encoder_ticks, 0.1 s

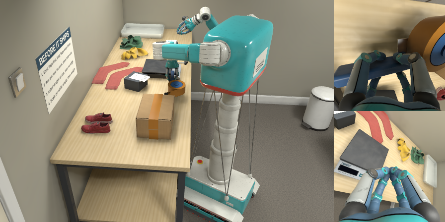R joints 31 34 -7 129 34 -96 114, 504 -251 297, 75 20 -63, 26 -97 1, 2, tips 0 -8 124, 6 0 125, 0 7 125, -6 0 125. L joints 80 8 -85 67 89 -89 59, 398 -1 77, -18 21 -96, -94 24 23, 27, tips 0 19 123, 19 0 122, 0 -21 122, -22 0 122. Torso joints 504. Base. Camera -483 1493 997, 44 -71 -56, -85 -53 1
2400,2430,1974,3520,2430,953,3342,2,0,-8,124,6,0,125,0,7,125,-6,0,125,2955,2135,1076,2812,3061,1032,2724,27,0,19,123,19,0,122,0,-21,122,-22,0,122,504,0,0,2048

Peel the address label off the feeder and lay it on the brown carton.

2400,2430,1974,3521,2430,954,3342,0,0,-4,121,-2,0,120,0,-3,121,2,0,120,2951,2121,1072,2789,3062,1026,2715,12,0,-10,103,-22,-1,83,-1,21,87,20,-1,83,505,0,0,2048
